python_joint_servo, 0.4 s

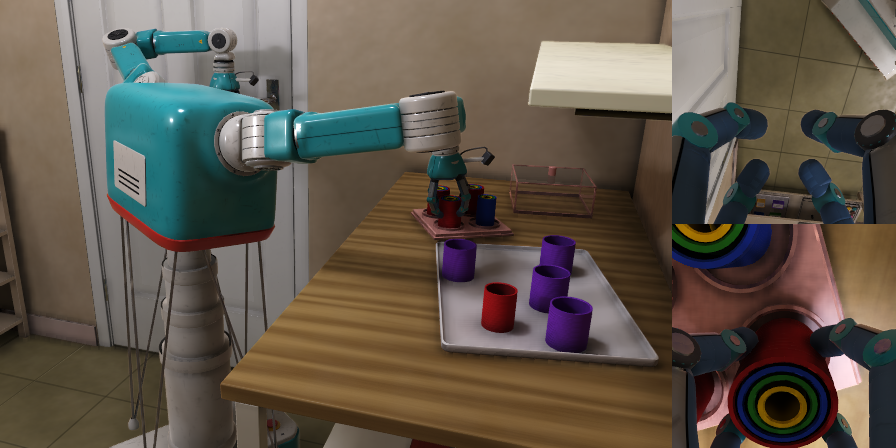R joints 83 85 -75 114 -89 83 48, 448 -380 54, 11 -10 -99, -99 1 -11, 44, tips 0 -29 122, 29 0 122, 0 28 122, -29 0 122. L joints 142 108 -118 131 -65 93 -45, 302 385 161, -1 0 -100, 0 -100 0, 31, tips 0 23 123, 22 0 123, 0 -22 123, -22 0 123. Torso joints 331. Base. Camera -526 -1283 474, 56 76 -33, 81 -59 1
right.servo_j([1.442, 1.485, -1.305, 1.984, -1.549, 1.453, 0.842])
right.gripper.move(0.044)
right.move_thumb(0.000, -0.029, 0.122)
right.move_index(0.029, 0.000, 0.122)
right.move_middle(0.000, 0.028, 0.122)
right.move_ring(-0.029, 0.000, 0.122)
left.servo_j([2.471, 1.893, -2.058, 2.289, -1.136, 1.631, -0.784])
left.gripper.move(0.031)
left.move_thumb(0.000, 0.023, 0.123)
left.move_index(0.022, 0.000, 0.123)
left.move_middle(0.000, -0.022, 0.123)
left.move_ring(-0.022, 0.000, 0.123)
torso.move(0.331)
base.move(0.000, 0.000, 0.000)

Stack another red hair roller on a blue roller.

right.servo_j([1.444, 1.485, -1.302, 1.984, -1.547, 1.455, 0.842])
right.gripper.move(0.043)
right.move_thumb(0.000, -0.030, 0.122)
right.move_index(0.030, 0.000, 0.122)
right.move_middle(0.000, 0.029, 0.122)
left.gripper.move(0.032)
left.move_index(0.023, 0.000, 0.123)
left.move_middle(0.000, -0.023, 0.123)
left.move_ring(-0.023, 0.000, 0.123)
